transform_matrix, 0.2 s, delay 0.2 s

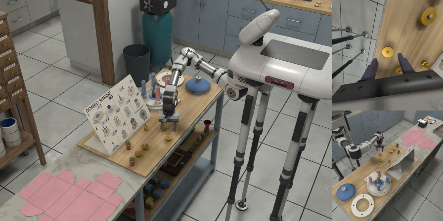R 510 295 94, 0 0 -100, 86 50 0, 56. Base. Camera -306 1683 1477, 41 -68 -61, -86 -52 0
matrix: -0.504 0.863 -0.004 0.510 0.863 0.504 0.000 0.295 0.002 -0.003 -1.000 0.094; gripper: 0.056
base: 0.000 0.000 0.000

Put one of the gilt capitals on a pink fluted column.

matrix: -0.505 0.863 -0.004 0.510 0.863 0.505 0.002 0.295 0.004 -0.003 -1.000 0.080
